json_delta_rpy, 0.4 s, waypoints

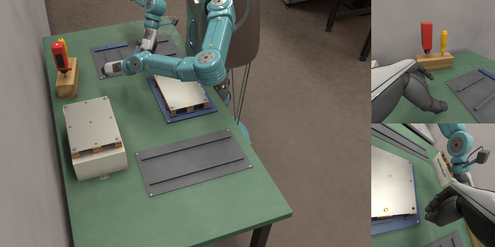R 339 167 93, 0 0 -100, 55 84 0, 1, tips 15 37 124, 23 51 125, 6 55 125. L 488 202 88, 0 -67 -74, -100 0 0, 44, tips 15 -7 125, 15 -87 126, 7 -44 74. Base. Camera 444 1470 1016, -14 -70 -70, -98 19 0

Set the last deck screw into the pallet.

{"right": {"position": {"x": -21.7, "y": 25.0, "z": -20.2}, "rotation": {"roll": 0.0, "pitch": 0.0, "yaw": 1.5}, "thumb": {"thumb_x": -0.2, "thumb_y": 5.8, "thumb_z": -1.8}, "index": {"index_x": -0.8, "index_y": -2.9, "index_z": -1.1}, "middle": {"middle_x": -0.2, "middle_y": -2.8, "middle_z": -1.1}}, "left": {"position": {"x": 0.1, "y": -0.2, "z": 0.0}, "thumb": {"thumb_x": -0.1, "thumb_y": 0.3, "thumb_z": 0.0}, "index": {"index_x": 0.0, "index_y": -0.2, "index_z": 0.0}, "middle": {"middle_x": 0.0, "middle_y": 0.0, "middle_z": -0.4}}}
